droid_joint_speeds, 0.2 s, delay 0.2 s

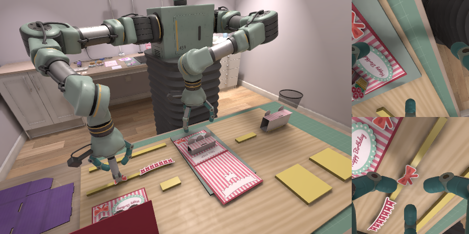R joints 101 70 -123 95 -111 79 4, 438 -480 57, 0 1 -100, -100 6 0, 39, tips 0 -28 133, 24 13 132, -24 14 132. L joints 91 -12 -107 94 -114 90 -102, 344 -139 64, -4 6 -100, -100 1 4, 120, tips 0 68 147, 59 -34 147, -58 -34 147. Torso joints 386. Base. Camera 850 -472 459, -76 37 -53, 47 88 -6

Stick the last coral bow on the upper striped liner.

[0.00, 0.00, 0.00, 0.00, 0.00, 0.00, 0.00, 0.72, 0.000, 0.000, 0.000, 0.000, 0.000, 0.000, 0.000, 0.000, 0.000, 0.00, -0.01, 0.00, 0.00, 0.00, 0.00, 0.00, 0.16, 0.000, 0.000, 0.000, 0.000, 0.000, 0.000, 0.000, 0.000, 0.000, 0.000, 0.000, 0.000, 0.00]
